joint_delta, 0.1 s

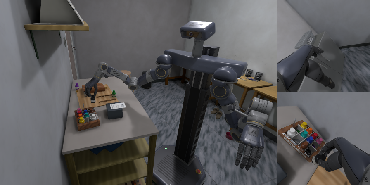R joints 68 61 -37 74 50 -87 -17, 508 -538 142, 0 0 -100, 100 -9 0, 13, tips 15 32 124, 24 59 125, 6 61 125, -10 43 56, -22 42 51. L joints 99 37 -42 129 56 -99 -5, 341 419 172, 20 4 -98, -96 -17 -20, 96, tips 15 12 123, 21 -106 124, 4 -106 125, -13 -107 122, -28 -104 102. Torso joints 520. Base. Camera 975 439 680, -63 -64 -44, -72 69 3

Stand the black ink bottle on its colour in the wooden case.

R451510495477480523532487t502514496i499493498m500494498r500500500l501499501 L500500500500501500500500 B500500500
